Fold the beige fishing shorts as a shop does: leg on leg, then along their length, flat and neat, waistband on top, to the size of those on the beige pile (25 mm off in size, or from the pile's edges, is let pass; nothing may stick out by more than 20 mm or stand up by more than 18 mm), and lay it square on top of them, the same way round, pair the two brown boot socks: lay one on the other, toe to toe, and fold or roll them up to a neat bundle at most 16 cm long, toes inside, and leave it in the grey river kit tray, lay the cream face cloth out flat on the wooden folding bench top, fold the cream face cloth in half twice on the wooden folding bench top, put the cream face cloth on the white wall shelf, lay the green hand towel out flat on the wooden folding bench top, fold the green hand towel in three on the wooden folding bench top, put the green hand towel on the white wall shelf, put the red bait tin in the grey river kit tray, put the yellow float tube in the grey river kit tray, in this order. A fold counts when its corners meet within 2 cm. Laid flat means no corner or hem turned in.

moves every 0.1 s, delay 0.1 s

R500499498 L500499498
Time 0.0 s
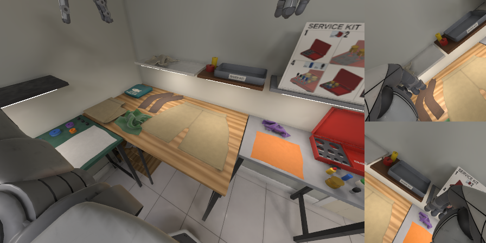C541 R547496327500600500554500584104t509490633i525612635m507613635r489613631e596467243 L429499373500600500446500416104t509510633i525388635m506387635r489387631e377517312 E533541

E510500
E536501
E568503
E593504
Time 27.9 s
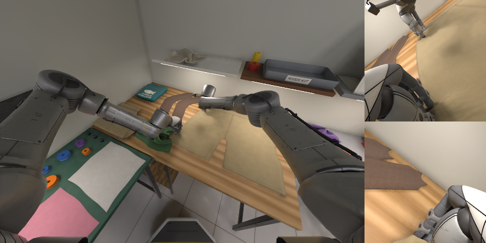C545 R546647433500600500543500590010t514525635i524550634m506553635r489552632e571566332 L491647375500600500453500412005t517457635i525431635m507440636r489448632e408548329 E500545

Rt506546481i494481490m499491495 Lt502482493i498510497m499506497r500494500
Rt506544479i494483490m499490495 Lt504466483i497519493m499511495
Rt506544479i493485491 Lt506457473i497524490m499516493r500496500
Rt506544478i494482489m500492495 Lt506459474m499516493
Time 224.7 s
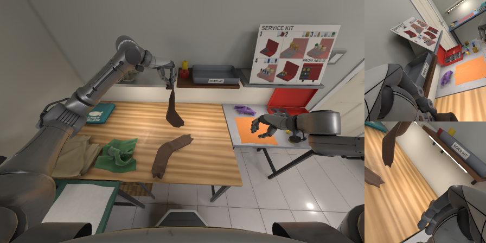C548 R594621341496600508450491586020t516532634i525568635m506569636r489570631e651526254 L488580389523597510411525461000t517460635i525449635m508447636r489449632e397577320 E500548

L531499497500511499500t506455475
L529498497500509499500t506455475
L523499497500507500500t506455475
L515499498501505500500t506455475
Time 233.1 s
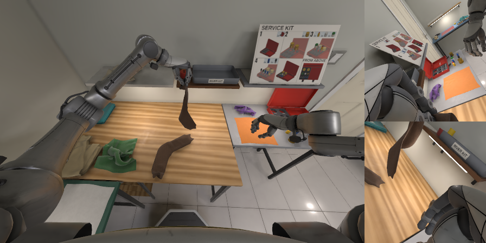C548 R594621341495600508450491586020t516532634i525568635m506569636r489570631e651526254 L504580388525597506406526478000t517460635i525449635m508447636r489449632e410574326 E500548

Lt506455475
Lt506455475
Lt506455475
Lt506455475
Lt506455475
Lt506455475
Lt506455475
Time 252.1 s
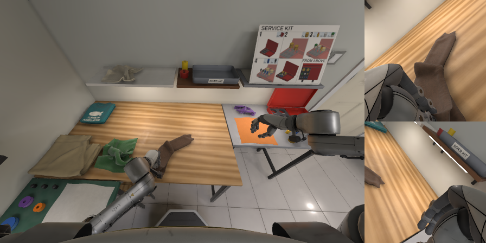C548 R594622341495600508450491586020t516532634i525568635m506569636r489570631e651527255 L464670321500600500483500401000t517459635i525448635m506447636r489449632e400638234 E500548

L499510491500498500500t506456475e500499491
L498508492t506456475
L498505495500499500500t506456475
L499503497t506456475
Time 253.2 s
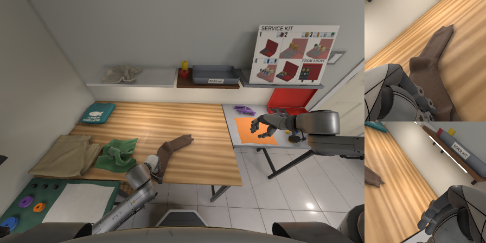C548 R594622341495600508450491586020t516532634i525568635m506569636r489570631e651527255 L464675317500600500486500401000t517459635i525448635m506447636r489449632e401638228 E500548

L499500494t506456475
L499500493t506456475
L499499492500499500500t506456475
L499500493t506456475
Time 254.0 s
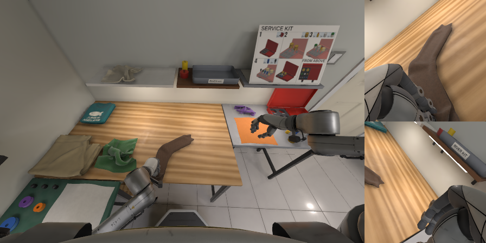C548 R594622341495600508450491586020t516532634i525568635m506569636r489570631e651527255 L463675313500600499488499401000t517459635i525448635m506447636r489449632e401638224 E500548

Lt506456475
Lt506456475
L500501499t506456475
L500503499t506456475
L499504499t506456475
Lt506456475
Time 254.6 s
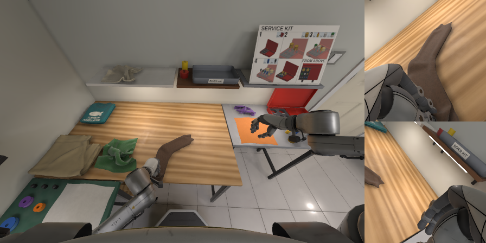C548 R594622341495600508450491586020t516532634i525568635m506569636r489570631e651527255 L463676313500600499488499401000t517459635i525448635m506447636r489449632e401638224 E500548

Lt506456475
Lt506456475
Lt506456475
Lt506456475
L499500498t505460478i493521488m499512492r500498500
L499500497t502479490i498502498m500499497r500491501
L499500496t498506498i501482502m500483500r500480501
L499500496t497519500i500480500m500480500r500476501
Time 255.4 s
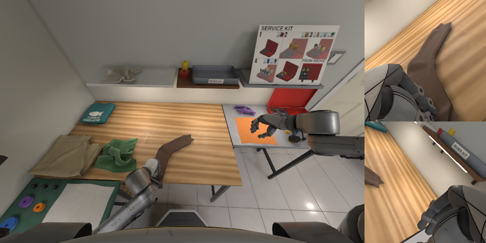C548 R594622341495600508450491586020t516532634i525568635m506569636r489570631e651527255 L463676313500600499488499401000t517458634i526446635m506445636r489446632e401638223 E500548

L499500496t496525501i499477499m500482499r500485499
L499500496t497516501i499486499m500488500r500490499
L499500496t499505500i499494500r500496499
L499500496
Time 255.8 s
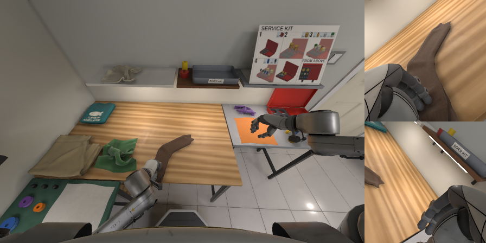C548 R594622341495600508450491586020t516532634i525568635m506569636r489570631e651527255 L463677311500600499488499401038t514477634i525421635m506424635r489424632e401637222 E500548

L499499496i500501500
L499499496
L499500496
L499500496
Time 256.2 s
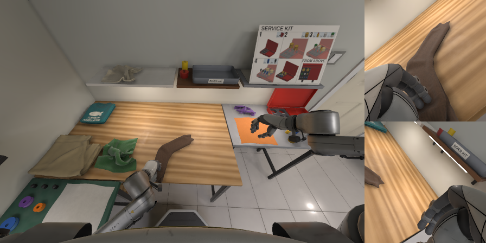C548 R594622341495600508450491586020t516532634i525568635m506569636r489570631e651527255 L463677310500600499488499401040t514478634i525421635m506421635r489421631e401637221 E500548

L499500496
L499500496
hold
L499499498
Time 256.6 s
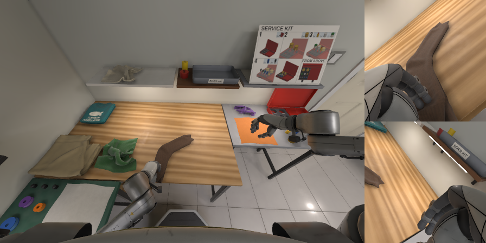C548 R594622341495600508450491586020t516532634i525568635m506569636r489570631e651527255 L463677309500600500488500401040t514478634i525421635m506421635r489421631e401637219 E500548

hold
hold
L499494499
L499487500
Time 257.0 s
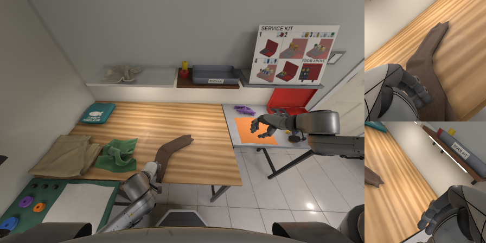C548 R594622341495600508450491586020t516532634i525568635m506569636r489570631e651527255 L463676308500600499488499401040t514478634i525421635m506421635r489421631e401637219 E500548

L499484501
L500485501
L500490500
hold
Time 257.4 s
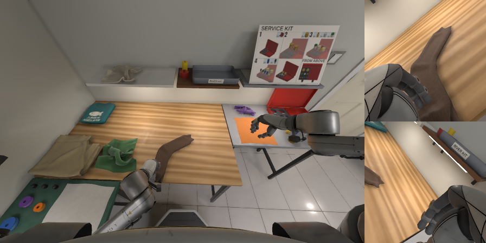C548 R594622341495600508450491586020t516532634i525568635m506569636r489570631e651527255 L463670309500600500488500401040t514478634i525421635m506421635r489421631e401637221 E500548

L499499499
hold
L499498500t500502500i500497500m500498500r500497500
L498492504500503500500t499505500i500494500m500494500r500494500e492498511
L496485509501507500500t499509500i500491500m500491500r500491500e485495520
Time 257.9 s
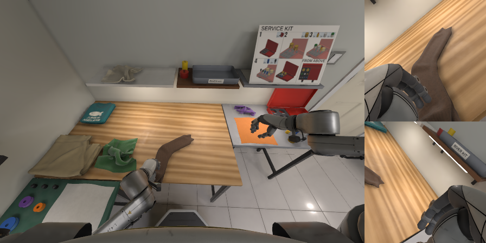C548 R594622341495600508450491586020t516532634i525568635m506569636r489570631e651527255 L463670309500600499487499401042t514478634i525420635m506420635r489419631e401637221 E500548

L495478516500511500500i500493500r500493500
L495474522500514500500m500496500
L497478527500516500500
L499484529500516499500
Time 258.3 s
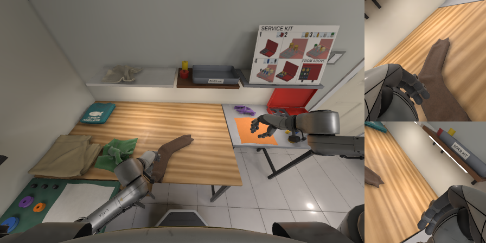C548 R594622341496600508450491586020t516532634i525568635m506569636r489570631e651527255 L462660317499600500470500405058t513486634i525412635m506412636r489411631e393635233 E500548

L501489531500516499500
L502491532500516499500
L504493534500516499500
L504494535500515499500
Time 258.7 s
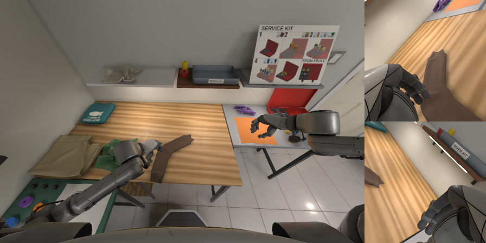C548 R594622341496600508450491586020t516532634i525568635m506569636r489570631e651527255 L463656331500600499448499414059t513487634i525412635m506412636r489411631e386628251 E500548

L504496531501512500500
L503498523501509499500
L501499511
hold
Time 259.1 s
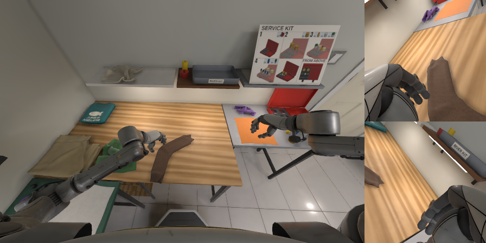C548 R594622341496600508450491586020t516532634i525568635m506569636r489570631e651527254 L465655342500600500435500424059t513487634i525412635m506412636r489411631e383622266 E500548

L499500499500500500500
hold
hold
hold
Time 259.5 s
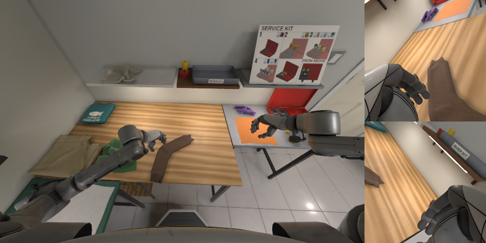C548 R594622341495600508450491586020t516532634i525568635m506569636r489570631e651527254 L465655343500600500435500424059t513487634i525412635m506412636r489411631e383621267 E500548

hold
L505503502
L511507506
L517512511
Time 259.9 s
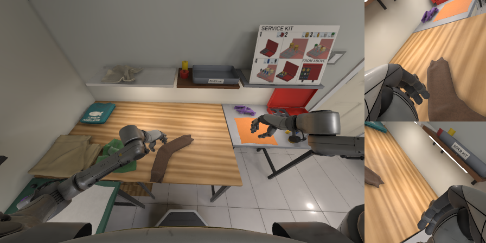C548 R594622341496600508450491586020t516532634i525568635m506569636r489570631e651527255 L466656344500600499435500424059t513487634i525412635m506412636r489411631e384622268 E500548

L520515514
L520516514
L517515512
L513515508
